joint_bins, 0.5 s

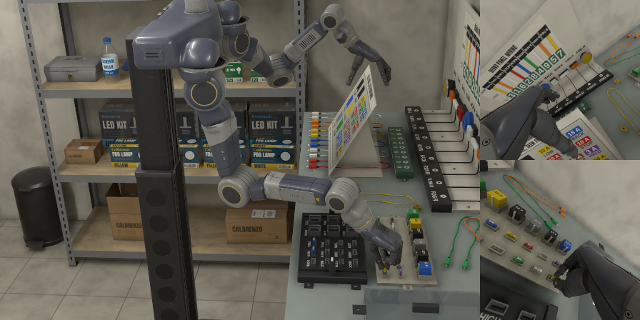R joints -8 17 32 80 4 -60 -22, 539 -300 34, 0 0 -100, 100 -6 0, 0, tips 14 38 124, 18 52 126, 6 44 71, -10 40 63, -21 39 57. L joints 56 58 -49 105 46 -98 19, 510 302 322, 0 0 -100, -100 0 0, 96, tips 15 12 123, 21 -106 124, 4 -106 125, -13 -107 122, -28 -104 102. Torso joints 730. Base. Camera 406 -1758 1035, -14 89 -43, 99 13 -5

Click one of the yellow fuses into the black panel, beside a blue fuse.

114 73 125 197 145 116 153 0 128 128 128 128 128 128 128 128 125 128 128 125 128 128 126 128 128 128 128 128 128 128 255 128 128 128 128 128 128 128 128 128 128 128 128 128 128 128 128 128 128 128
